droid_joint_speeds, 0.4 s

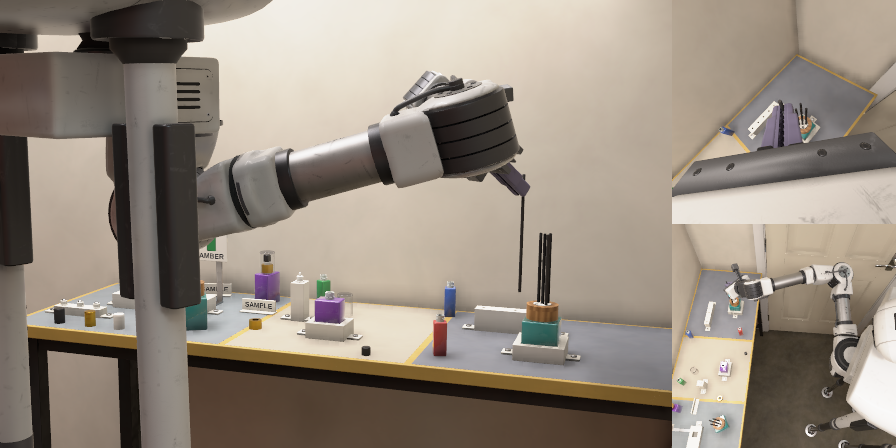R joints 67 105 -80 113 -121 72 71, 842 -105 274, 76 -21 -61, -27 -96 0, 4. Torso joints 641. Base. Camera -406 -859 422, 73 67 -14, 68 -74 0

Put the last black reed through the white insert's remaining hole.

[0.06, -0.04, -0.01, -0.07, 0.00, -0.09, -0.12, 1.00, 0.000, 0.000, 0.000, 0.000]
